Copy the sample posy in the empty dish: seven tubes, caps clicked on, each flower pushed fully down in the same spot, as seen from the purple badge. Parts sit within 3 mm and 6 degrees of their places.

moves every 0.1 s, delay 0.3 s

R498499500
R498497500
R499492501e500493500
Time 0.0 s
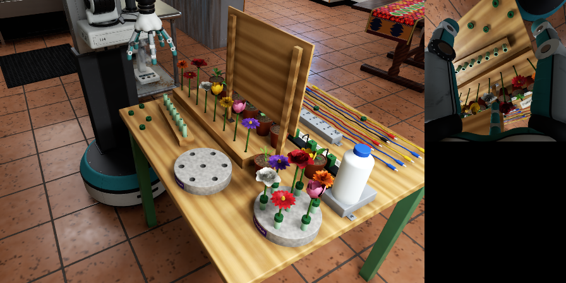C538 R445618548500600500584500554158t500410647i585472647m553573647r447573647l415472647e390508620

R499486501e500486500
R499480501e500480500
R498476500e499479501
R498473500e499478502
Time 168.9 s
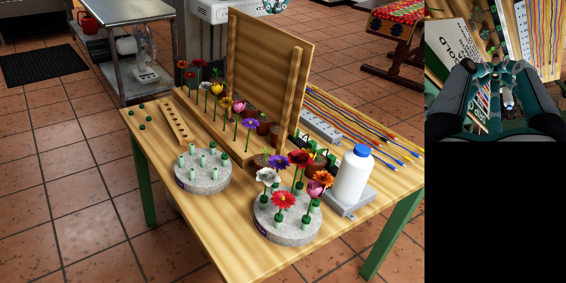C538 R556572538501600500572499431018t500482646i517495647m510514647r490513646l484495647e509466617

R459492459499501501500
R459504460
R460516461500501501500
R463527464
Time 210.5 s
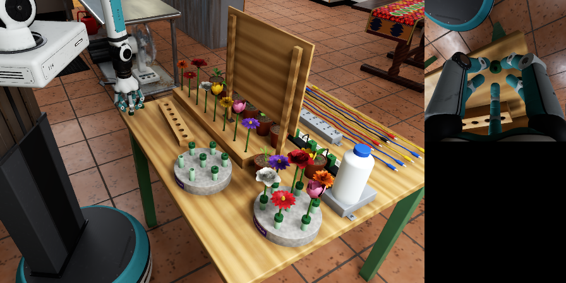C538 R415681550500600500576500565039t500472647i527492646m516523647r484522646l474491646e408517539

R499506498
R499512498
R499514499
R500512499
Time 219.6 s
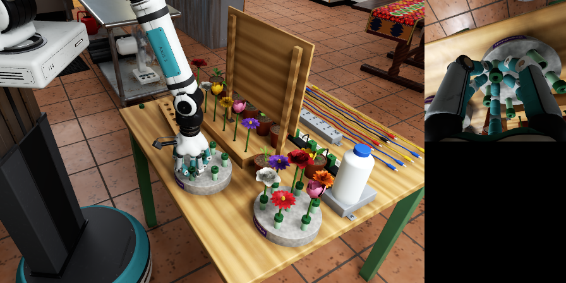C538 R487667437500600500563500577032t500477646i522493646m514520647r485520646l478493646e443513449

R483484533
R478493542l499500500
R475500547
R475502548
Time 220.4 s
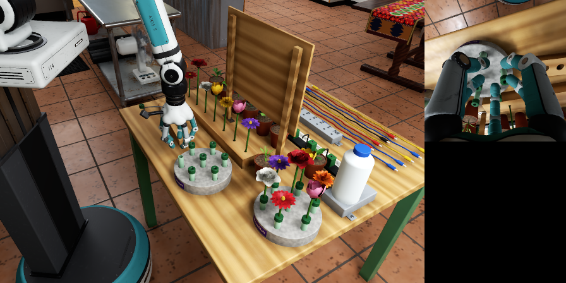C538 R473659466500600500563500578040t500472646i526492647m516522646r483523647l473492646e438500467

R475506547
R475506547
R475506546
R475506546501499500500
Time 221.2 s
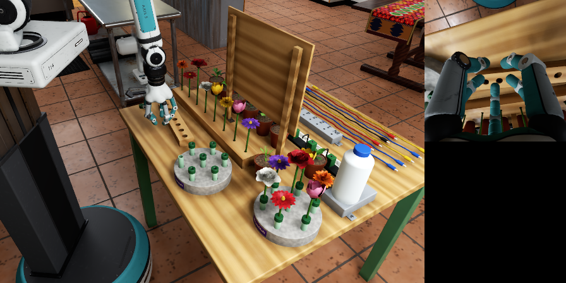C538 R453664506500600500562500578040t500472646i526492647m516522646r483523647l473492646e433502498

R476507547
R476507546500499500500
R475507546
R475507547
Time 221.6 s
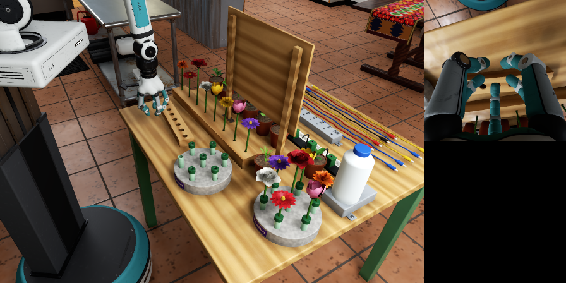C538 R444667524501600500562500578040t500472646i526492647m516522646r483523647l473492646e428504510

R475508547
R476509546
R477513543
R480517538
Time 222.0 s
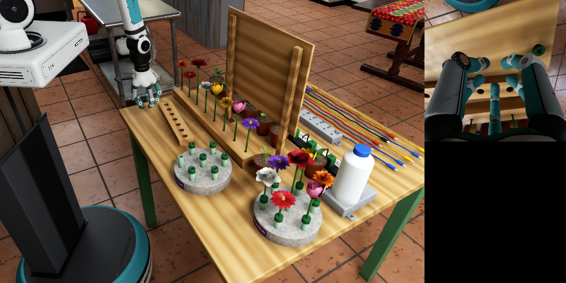C538 R433671547501600499562500579040t500472646i526492647m516522646r483523647l473492646e416510528

R486519526
R492517513501499501500
R497510504
R499503500501500500500
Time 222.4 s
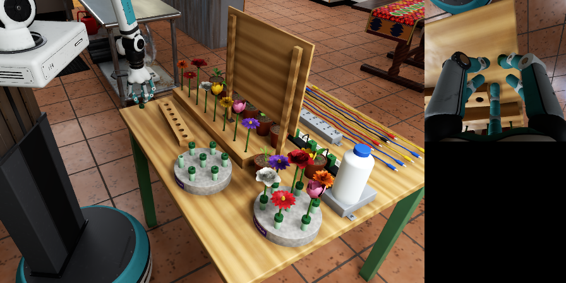C538 R425678563501600499562500579040t500472646i526492647m516522646r483523647l473492646e409518538

hold
hold
R500505499
R500512499
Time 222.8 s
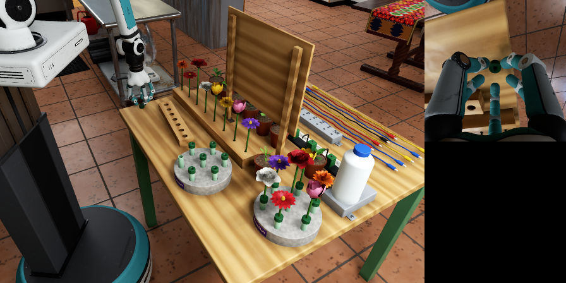C538 R424681565500600500561500579040t500472646i526492647m516522646r483523647l473492646e409520540

R499514498
R499511499
R499506499
hold
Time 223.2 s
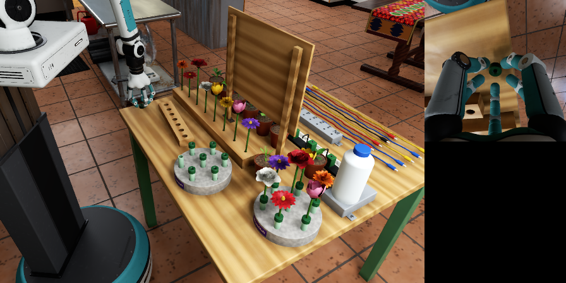C538 R424684565500600500561500579040t500472646i526492647m516522646r483523647l473492646e410523540

hold
Rt500501500i498500500m499499500r502498500l501500500
Rt500505500i495501500m497497500r504496500l504501500
Rr504496500
Rt500505500i495502500m497496500r504495500l504501500
Rt500505500i495502500m498496500r503495500l505501500
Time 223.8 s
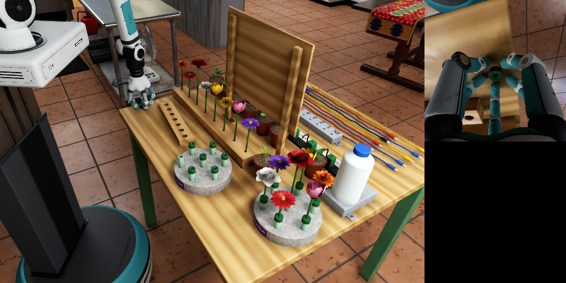C538 R424687564500600500561500579039t500472646i526492647m516522646r483522647l473492646e410526541

Rt500505500i495502500m498496500r503495499l504501500
Rt500505500i495502500m497496500r504495499l505502500
Rt500505500i495502500m497496500r503495500l505502500
Rt500499500i499500500m497496500r500499500l505502500
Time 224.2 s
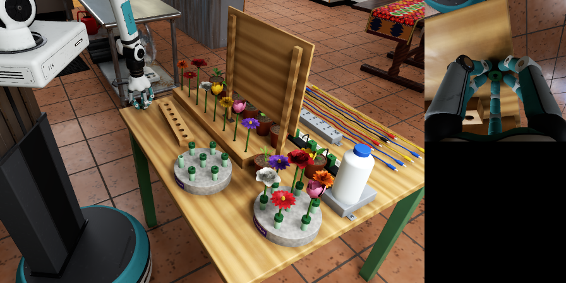C538 R424687565500600500561500579027t500479646i521493647m513518646r488517647l478493647e410526541

Rt500499499i500500499m499500500l505502500
Rt500505497i493502496m497496497r505494496l505502497
Rt500510496i487504494m494492494r508489494l510503494
Ri487504494m494491494r508489494
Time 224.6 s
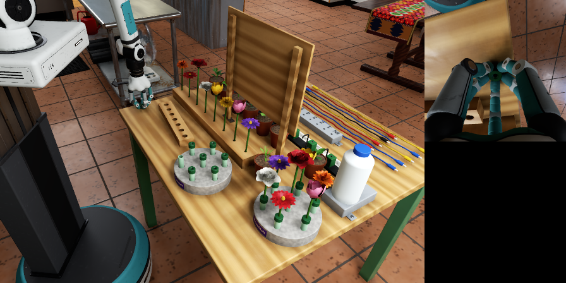C538 R424687565500600500561500579021t500482647i518494648m511515647r489515648l482494647e410526541

Rm494492495
Rr507489493l510503494
hold
Rm494492495r507488493
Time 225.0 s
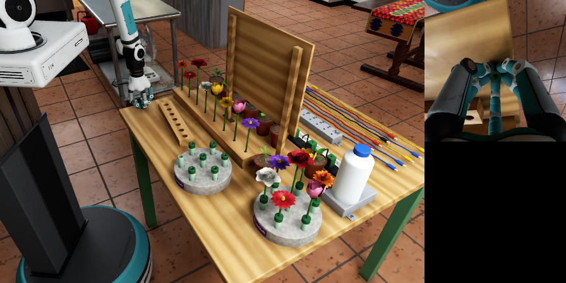C538 R424687565500600500561500579019t500483647i517495647m510514646r490514647l484495647e410526541

R500498499t500509496i487504493m493492495l510504494
R500488498
R502476494t500509495i487505493r508488492
R508468482500499500500m493491495r508487492l511504494
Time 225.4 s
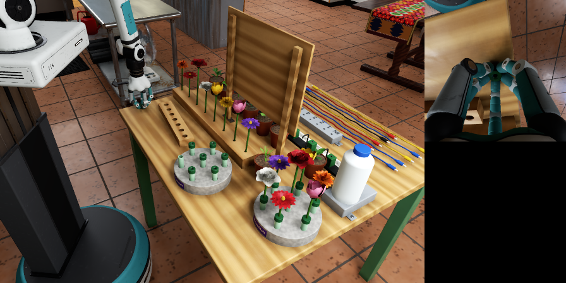C538 R424687565500600500561500579019t500483647i517495647m510514646r490514647l484495646e410526541

R514467469500498500500t500510495m493491494
R518471460500498500500i486504492m493490494
R520476456500498500500t500510495i485505492m492489493r509485491l512504493
R521481454500498500500t500511494
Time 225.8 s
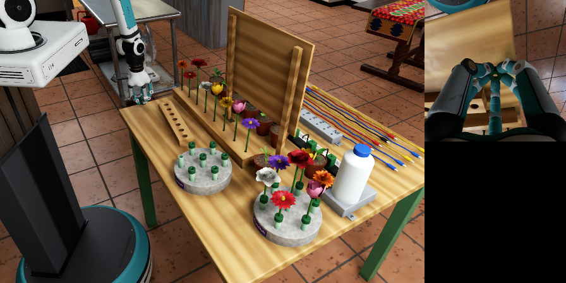C538 R426679561500600500561500580019t500483647i517495647m510514646r490514647l483495646e411518537

R522483453499498500500
R522485453499498500500l512505493
R522486452500498500500
R522486452500498500500
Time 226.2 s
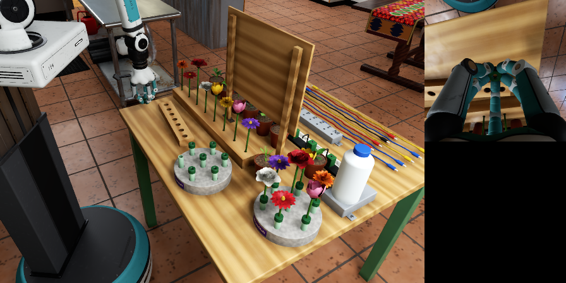C538 R435667541500600501558499581018t500483647i516495647m510514646r490514647l483495646e419505521

R522486452499498500500
R522486452499497499500
R522486452
R522486452500498500500
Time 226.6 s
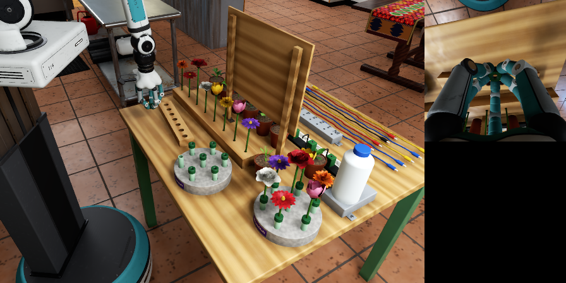C538 R445661521500600501555499583018t500483646i516495647m510514646r490514648l483495646e426499505

R522486452499498500500
R522486452499498500500
R523486452499498499500i485504492m493490494r509484490l512505494
R523486452500498500500
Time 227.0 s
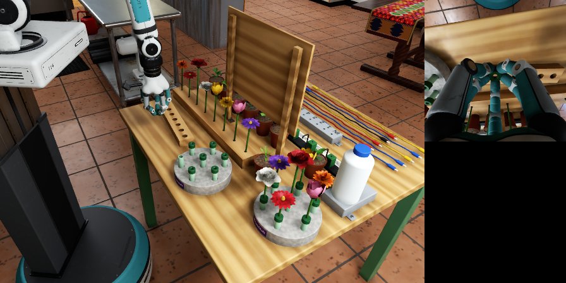C538 R454656501500600501553499585018t500483646i516495647m510514646r490514648l483495646e430494489

R522486452500498500500
R522487452499497500500
R522489452
R522492453499498499500
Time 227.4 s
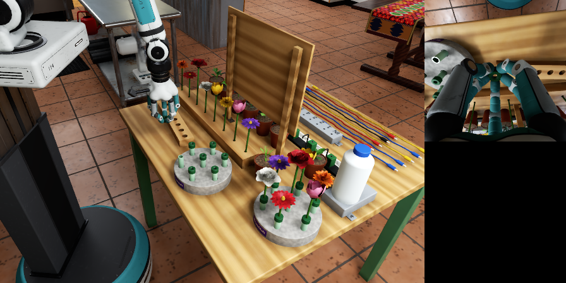C538 R464650480500600501550499587018t500483646i516495647m510514646r489514648l483495647e430491474

R520496456499498499500
R514503467499498500500
R509508479
R504506491
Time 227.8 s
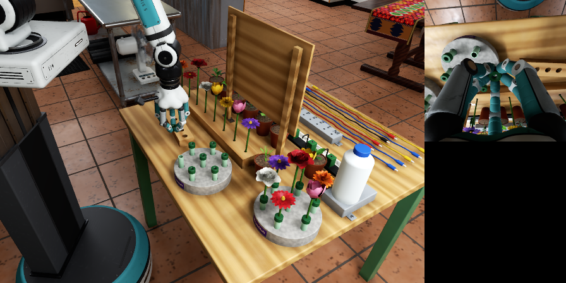C538 R474646460500600501547499588018t500483646i516495647m510514646r489514648l483495647e430492462

hold
hold
hold
R499510499t499513492i482506489m491488491r511480486l515506491
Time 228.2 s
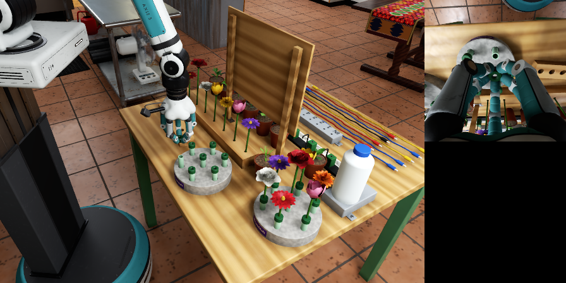C538 R478649453500600500546500589018t500483646i516495647m510514646r489514648l483495647e432495459

R499522499t499520487i473509481m485480484r517473478l524509484
R499531500t499523485i469510477m482477480r520470473l528510480
R500532500t499523485i469509477l529510479
R499526500t499523485i470508477m484477481r520470472
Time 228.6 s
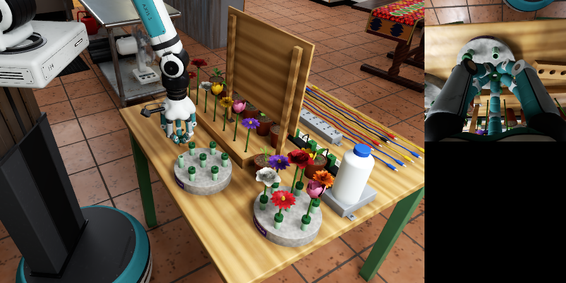C538 R477652453500600500546500589018t500483646i516495647m509514646r489514647l483495647e435498459

R499518499t499523485l529511479
R498513499
R498512499
R498511500t499523485i470507478m485477482r520470473l528512479
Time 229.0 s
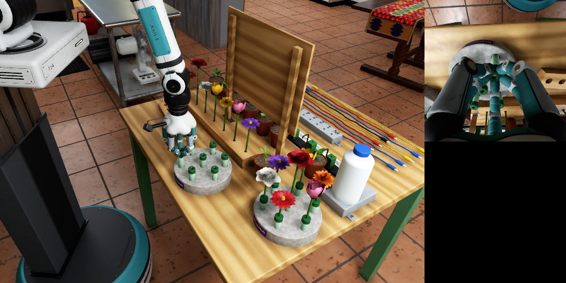C538 R478664453500600500546500589017t500484646i515497646m508514645r489514647l483495647e441507458

R497513500t499524485i471506480m487478484l528513479
R498513500t499524485i472505480l529514478
R496512500t500522486i471507479m485475480r522473476l531511477
R496512500
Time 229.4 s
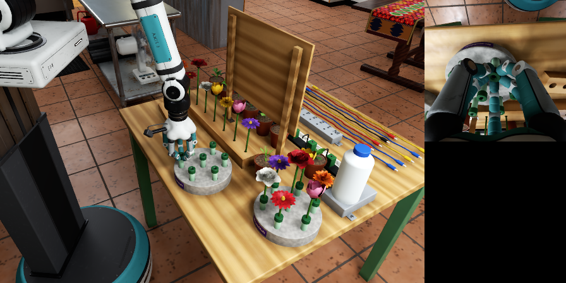C538 R477668453500600500546500589017t500484646i514497645m507514645r488513647l483494647e443510458

hold
hold
R499506499
R500500499t500517490i477506485m488481486r517479483l523509484
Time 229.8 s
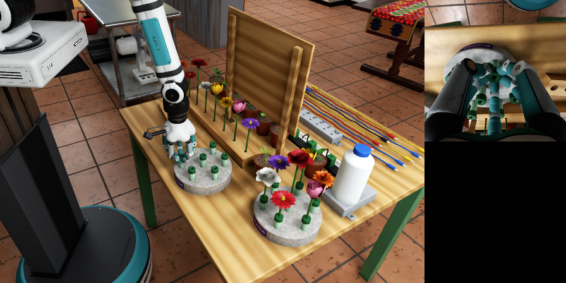C538 R477669453501600500546500589016t500484646i515498645m507514645r489513647l484493646e444510458

R500500499t500506497i491502496m496493496r506492496l509503496
Rt500499500i500501500m500499500r500499500l501500500
Ri500500499m500501500r500500499l500500499
Ri500500499r500500499l500500499
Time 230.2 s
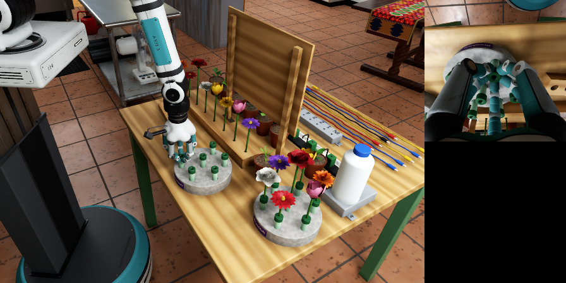C538 R477669453500600500546500589017t500484646i515498646m507514645r489513647l484493647e443510458

Rt500500499i500500499m500500499r500501499l500500499
Rt500498500i502500500m502502500r499502500l498499500
Rt500496500i503499500m503503500r498503500l497499500
Rt500496500i503499500l497499500
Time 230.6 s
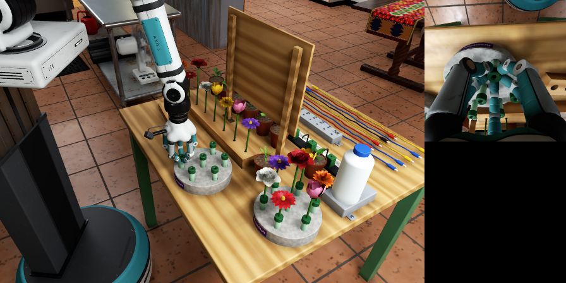C538 R478669453500600500546500589021t500481647i517497646m508516645r487515647l482492647e443510458

Rt500498500i503498500m501501500r499503500l498500500
R499497499i503498501m502501501l499501500
R499486499t500496500i505496501m504503501r498504500l496500500
R499475502t500493500i508496501m507506501r496506500l493499500
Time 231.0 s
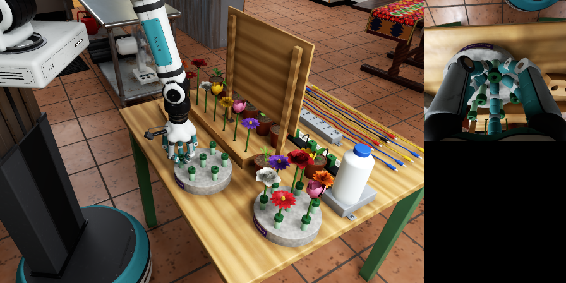C538 R477669453500600500546500589028t500477646i520496646m510518645r486517647l479491647e444510458

R497467513501499500500t500490500i510495500m508509501r495508500l490498500
R493466526501498500500t500489500i511496500m508510501r494510500l489497500
R491470539500497500500t500490500i510496500m506508500r495508500l490497500
R490477548500497500500t500494500m504505500
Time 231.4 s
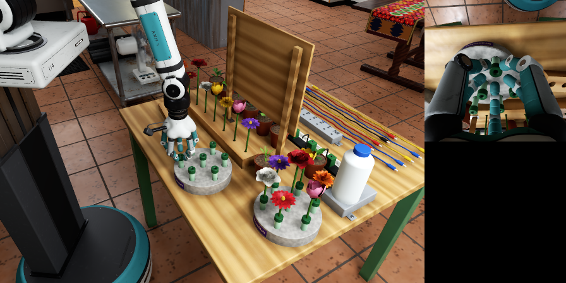C538 R477664453500600500546500589035t500474646i524493647m514521646r484521647l476491647e441506458

R489482552500497500500
R489484552500497500500
R488484552501497500500
R489484552501497500500
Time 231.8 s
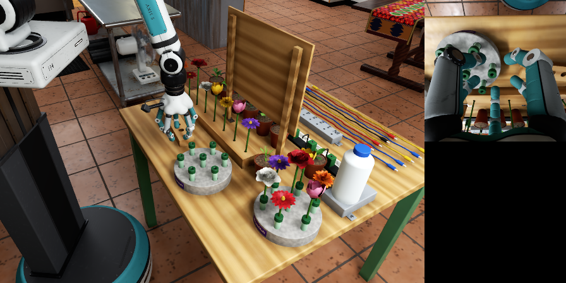C538 R474651471500600500542500591060t500461646i536488647m522531647r478530647l464488647e432494472

R489484552501497501500
R489485552501497501500
R489485552501497500500
R489485552501497500500
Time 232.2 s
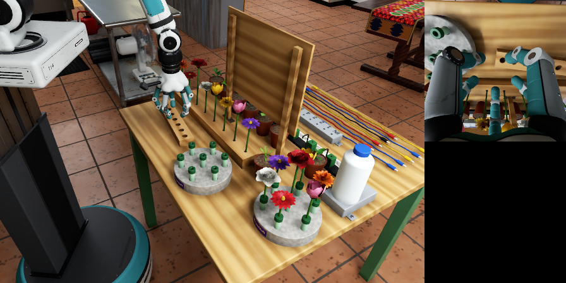C538 R470644494501600500538500592061t500461647i537488647m523531647r478531647l463488647e425489485

R490485552501497500500
R491486553501497500500
R492486553501497500500
R494486553501497500500
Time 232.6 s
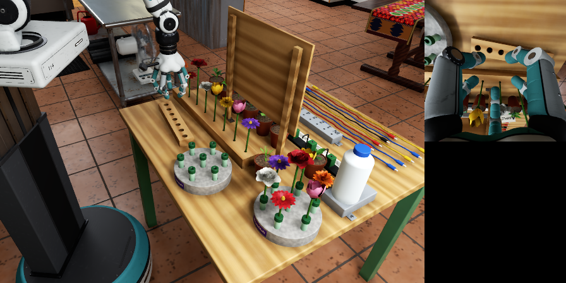C538 R465638517500600500534500594061t500461647i537488647m523531647r478531647l463488647e418487496

R495487553500497500500
R497489554500497500500
R500491554501497501500
R503492554501497501500
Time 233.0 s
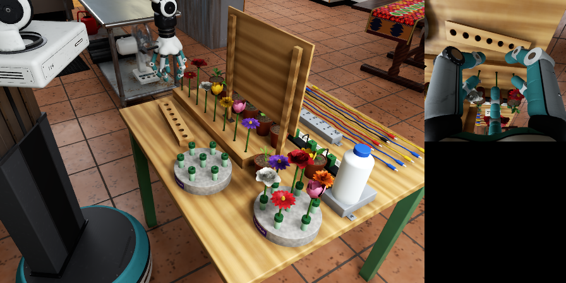C538 R463632540501600500530500595061t500461647i537488647m523531647r478531647l463488647e414488505

R507495554501497500500
R511499553501497500500
R514504550501497500500
R515510545501497500500
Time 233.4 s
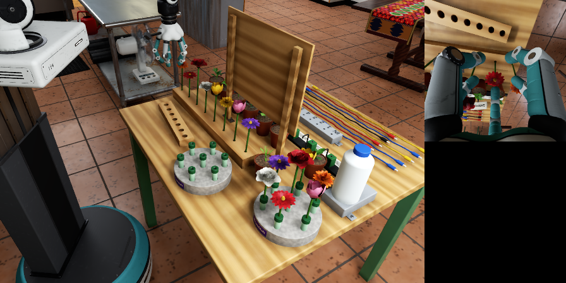C538 R463629561500600499526501596061t500461647i537488647m523531647r478531647l463488647e413492512

R510515531
R505516515501499499500
R501510504
hold
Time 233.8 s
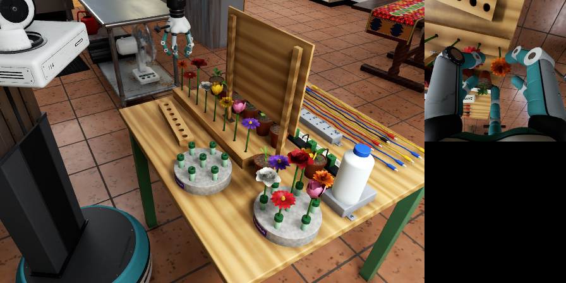C538 R470632584499600500522500598061t500461647i537488647m523531647r478531647l463488647e417507525

hold
hold
R499510500
R499521500
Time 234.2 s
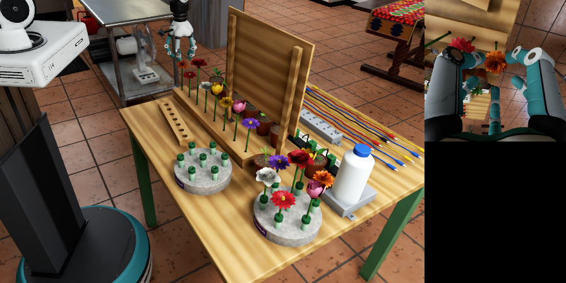C538 R471636587500600500521500598061t500461647i537488647m523531647r478531647l463488647e418509526

R498526500
R498524499t500502500i498501500m499498500r502498500l502501500
R498519498t500505500i495502500m497496500r504495500l505502500
R498513498t500508500i492503500m495493500r505492500l508503500
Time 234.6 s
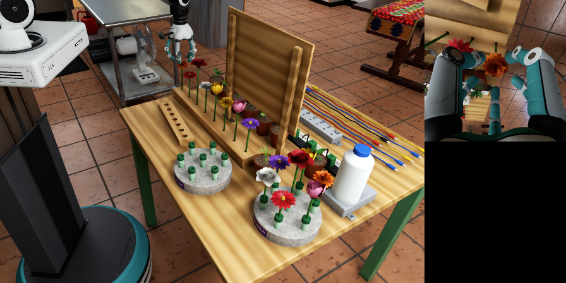C538 R471642587500600500521500598061t500461647i537488647m523531647r478531647l463488647e420514528

R498509498t500510500i490503500m494491500r506491500l510503500
R497509498t500511500i489504500m493490500l511503500
R497509498t500505500i495502500m497495500r504495500l505502500
R497508498t500505500i495502500m496496500r503496500l505502500
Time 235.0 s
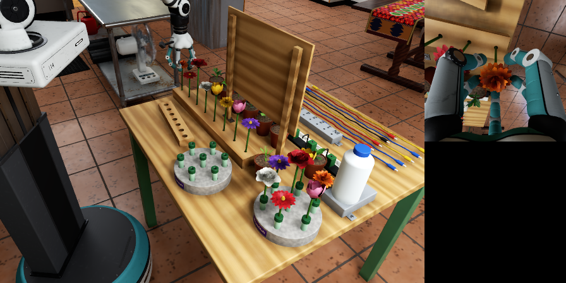C538 R471650587500600500521500598049t500467647i532490647m519527647r481526647l468490647e421518530

R498504499t500502499i496501498m497497498r503496498l504501498
Rt500508497i489503495m493490495r507491495l511504495
Rt500502500i498500500m499499500r501499500l502501500
Rt500503499i496501498m498496498r503496498l504501498
